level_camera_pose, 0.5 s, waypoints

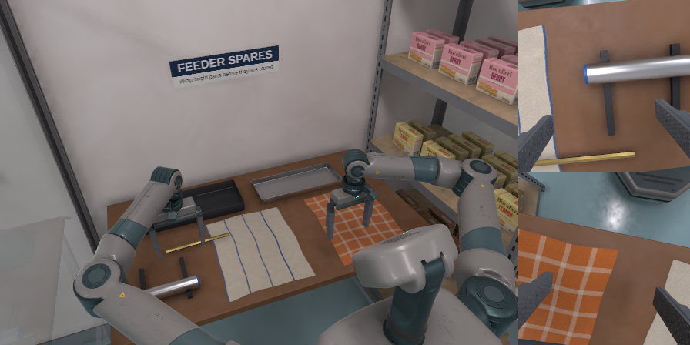R 258 891 946, 0 100 0, -93 0 -38, 128. L -285 871 868, 0 100 0, -93 0 -38, 128. Base. Camera 1024, -3 57 82, 100 4 0
R564723486500600500407500462128 L429718467500600500407500462128 B500500500

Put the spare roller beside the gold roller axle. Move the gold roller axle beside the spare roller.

B614434618
